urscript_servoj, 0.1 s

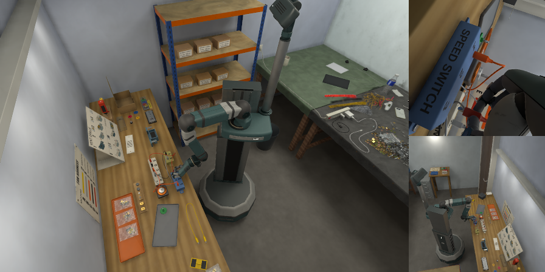R joints 60 78 121 -93 -72, 271 -422 70, -14 -90 -41, 98 -18 6, 1, tips 19 34 106, 19 56 107, 7 45 63. Torso joints 794. Base. Camera 1029 -130 1311, -66 -6 -75, -9 100 0
servoj([1.0486, 1.3654, 2.1204, -1.6170, -1.2594])
rq_move(251)
set_thumb([0.019, 0.034, 0.106])
set_index([0.019, 0.056, 0.107])
set_middle([0.007, 0.045, 0.063])
set_torso([0.794])
set_base([0.000, 0.000, 0.0000])

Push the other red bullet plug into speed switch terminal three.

servoj([1.0477, 1.3917, 2.0964, -1.6226, -1.2770])
rq_move(254)
set_thumb([0.020, 0.041, 0.103])
set_index([0.020, 0.049, 0.103])
set_base([0.000, 0.000, -0.0002])
